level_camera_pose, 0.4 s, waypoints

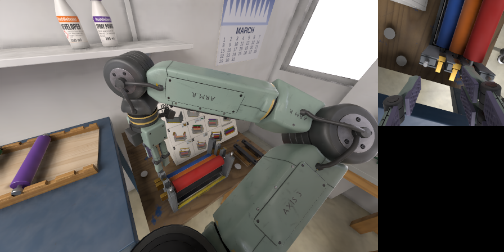R -101 318 235, 0 100 1, 74 1 -67, 49. Base. Head -15 39. Camera 1355, 0 64 77, 100 0 0
R475580309500600501574501433049 B500500500 E500500

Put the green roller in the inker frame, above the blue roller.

R447578306498600501589503454049
